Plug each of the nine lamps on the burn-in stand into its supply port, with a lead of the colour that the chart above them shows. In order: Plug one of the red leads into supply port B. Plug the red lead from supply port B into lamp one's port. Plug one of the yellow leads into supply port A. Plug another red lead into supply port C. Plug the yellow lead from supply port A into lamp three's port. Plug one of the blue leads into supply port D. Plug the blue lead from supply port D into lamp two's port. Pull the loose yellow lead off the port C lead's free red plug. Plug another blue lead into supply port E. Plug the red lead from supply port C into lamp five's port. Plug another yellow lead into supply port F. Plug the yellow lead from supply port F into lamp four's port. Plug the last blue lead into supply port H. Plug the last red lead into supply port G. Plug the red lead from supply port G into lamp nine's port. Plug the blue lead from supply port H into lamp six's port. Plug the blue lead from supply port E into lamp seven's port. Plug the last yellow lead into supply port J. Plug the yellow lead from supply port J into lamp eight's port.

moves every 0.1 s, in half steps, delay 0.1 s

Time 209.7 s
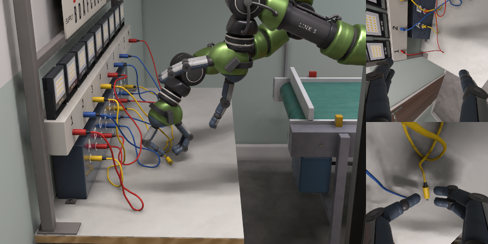C521 R486655585506600494594496534023t500480630i512520631m488519630e573575633 L500595526429570497570571503126t500575645i512426647m488426647e610570530

R500520500
R502520502
R502520500t500504500i500496500m500496500
R502518502t500505500i500495500m500495500
R502514500t500505500i500495500
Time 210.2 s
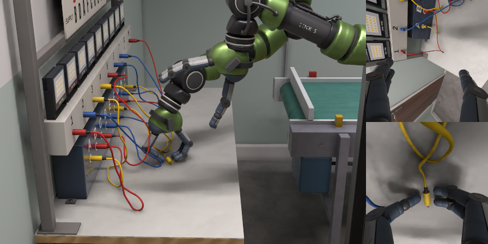C521 R486660585506600494594497534019t500482629i512518631m488518630e571574632 L500595526429570497570571503126t500575645i512426647m488426647e610570530

Rt500504500i500495500m500495500
R509512502t500504501i500495500m500495500
Ri500495500m500495500
Rt500504501i500499500m500495500
Rt500502499i500498499m500498499
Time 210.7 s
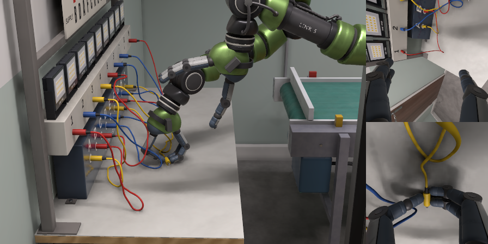C521 R485660585504600493594498534009t500486629i512512631m488511631e571574632 L500595526429570497570571503126t500575645i512426647m488426647e610570530

Rt500508495i500493496m500494496
Rt500513490i500489493m500490493
Rt500514491i500488494m500490494
Ri500489495
Rt500512494
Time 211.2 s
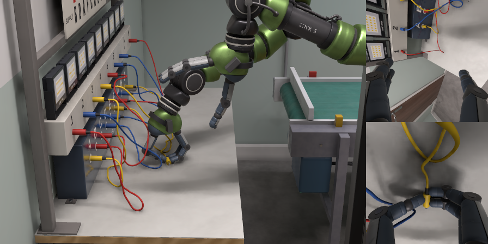C521 R485661585505600494594497534005t500488626i512511629m488510629e571574632 L500595526429570497570571503126t500575645i512426647m488426647e610570530

hold
R507506503m500490494
R507500503
R509492504500500498500
R517486505500508498500
R526476509500516500500t500510495i500490495m500491495
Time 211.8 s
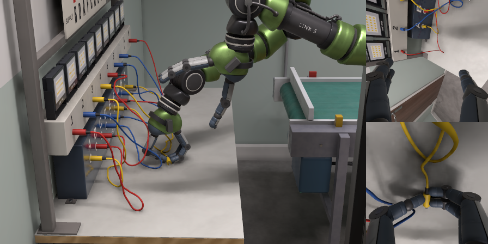C521 R486660585506600494594497534005t500488626i512511630m488510629e571574632 L500595526429570497570571503126t500575645i512426647m488426647e610570530

R542466517500530500500t500507497i500493496m500493496
R555456524500544500500
R567452532500558498500t500508496i500492496
R573454539502566498500t500510494i500491495m500491495
R574456549502570498500t500512493i500490494m500490494
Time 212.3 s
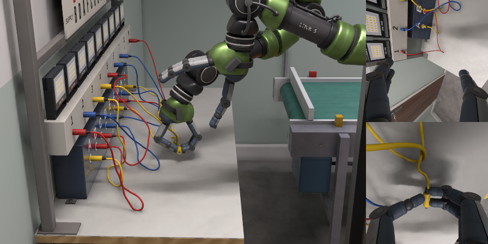C521 R495653589505600492599496510005t500488627i512511630m488510630e582576638 L500595526429570497570571503126t500575645i512426647m488426647e610570530

R572456560502574498500t500512492i500489494
R566456579502580498500t500513492i500488493m500489493
R559456597502584498500
R547458621502588498500
R538458637502592500500
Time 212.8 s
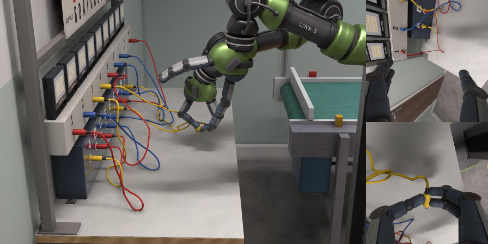C521 R509643603501600491589495455005t500489627i512511630m488510629e596575647 L500595526429570497570571503126t500575645i512426647m488426647e610570530

R530460647502592500500
R524460650502588498500
R514458652502580498500
R502456652502570498500
R487454649502558500500
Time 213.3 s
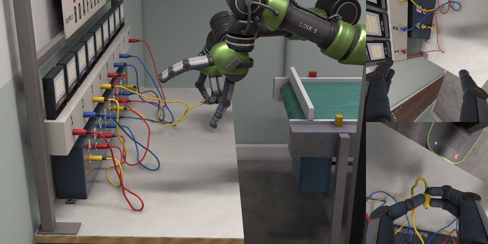C521 R515634635496600491543494410005t500489627i512511630m488510629e608572646 L500595526429570497570571503126t500575645i512426647m488426647e610570530

R473454648502546500500
R462452646502534500500
R452450645502526500500
R448450644502520502500
R446450645502518502500
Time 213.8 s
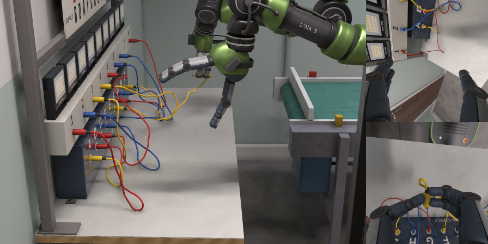C521 R509624666493599493510494401005t500489627i512511630m488510629e599574637 L500595526429570497570571503126t500575645i512426647m488426647e610570530

R439450640502516502500
R429454629502514500500
R410462605
R394472575502502500500
R380482543502496500500
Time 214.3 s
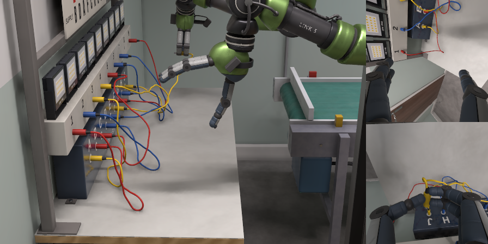C521 R494614694492599494498494400005t500489627i512511630m488510629e575575644 L500595526429570497570571503126t500575645i512426647m488426647e610570530

R378488521502492500500
R383492508502492500500
R393494504500492500500
R409496503
R429496503
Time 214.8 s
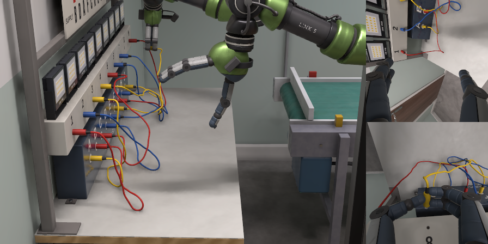C521 R471612700493600494502494400005t500489627i512511630m488510629e552568653 L500595527429570497570571503126t500575645i512426647m488426647e610570530

R458498502
Rt500512493i500489494m500490495
R498498498t500509495i500492496m500492496
hold
hold
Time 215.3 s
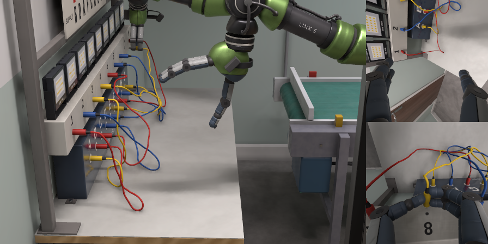C521 R458612701493600494503494400005t500489627i512511630m488510630e543565655 L500595526429570497570571503126t500575645i512426647m488426647e610570530

R494496499502496500500
R484496501502494498500
R480494502502494498500
R480496502
R484496501
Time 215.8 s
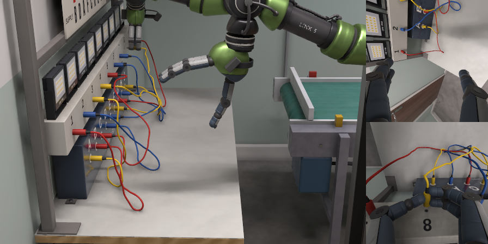C521 R456612701494600494506495400005t500489627i512511630m488510630e541563656 L500595526429570497570571503126t500575645i512426647m488426647e610570530

R484494501
R482496501
R480496500t500510494i500490495m500491495
Rt500512493i500489494m500489494
R486496501t500513492i500487493m500488493
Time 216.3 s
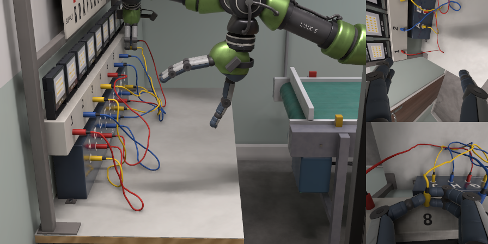C521 R453612701495600494506495400005t500489627i512511630m488510630e538561657 L501595526429570497570571503126t500575645i512426647m488426647e610570530

hold
hold
hold
R500496500t500506496i500493497m500494497
R504496499t500501500i500499500m500499500
R506496499t500499500i500501500m500501500
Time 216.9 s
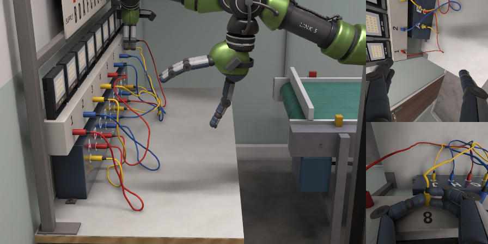C521 R453612701494600494506495400005t500489627i512511630m488510630e537561657 L500595526429570497570571503126t500575645i512426647m488426647e610570530

Rt500498500i500503500m500503500
R504496497t500497499i500504499m500504499
R504494497t500493500i500507499m500508499
R510482498t500493501i500506500m500506500
R520472500t500495502
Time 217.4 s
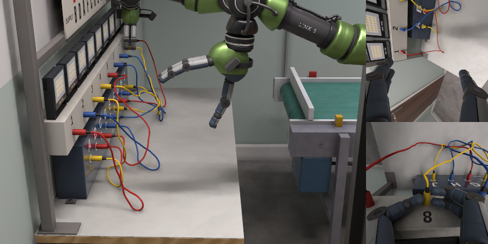C521 R453611701494600495506495400014t500484627i512516630m488515630e538562657 L500595526429570497570571503126t500575645i512426647m488426647e610570530

R541466502500500502500i500501500
R565468502499500506500
R598476504500500512500
R623486505499500516500
R640494506499500518500
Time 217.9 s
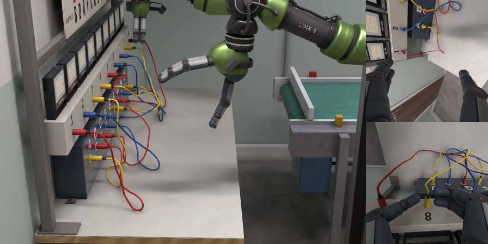C521 R463605702491599495506495400023t500479629i512520630m488519630e548567655 L500595526429570497570571503126t500575645i512426647m488426647e610570530

R646496507498502521500
R646496507498502521500
R644496505498502521500
R638496507499500518500
R627498504499500518500
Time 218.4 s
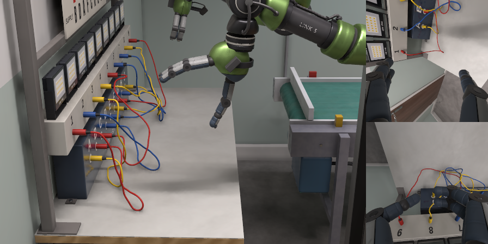C521 R493604704475597493506495400023t500479629i512520630m488519630e577575645 L500595526429570497570571503126t500575645i512426647m488426647e610570530

R602498503501500514500
R576498502500502510500
R543498500
R518500501500500502500
hold
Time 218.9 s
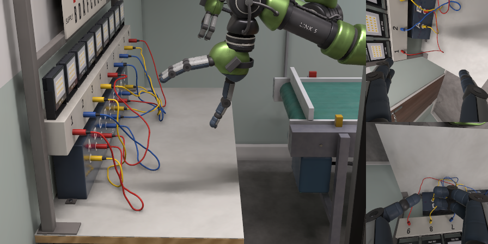C521 R513604705465594493506495400023t500479629i512520630m488519630e592575632 L500595526429570497570571503126t500575645i512426647m488426647e610570530

hold
R502500500
hold
hold
hold
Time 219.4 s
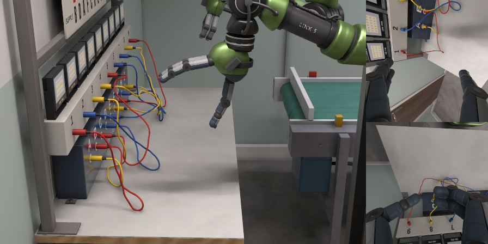C521 R514604705465594493507495400023t500479629i512520630m488519630e592575632 L500595526429570497570571503126t500575645i512426647m488426647e610570530

R502500500
hold
hold
hold
hold
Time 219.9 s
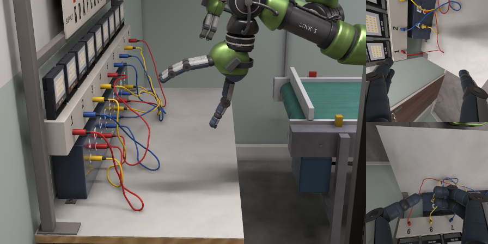C521 R514604705465594493507495400023t500479629i512520630m488519630e592575632 L500595526429570497570571503126t500575645i512426647m488426647e610570530

done
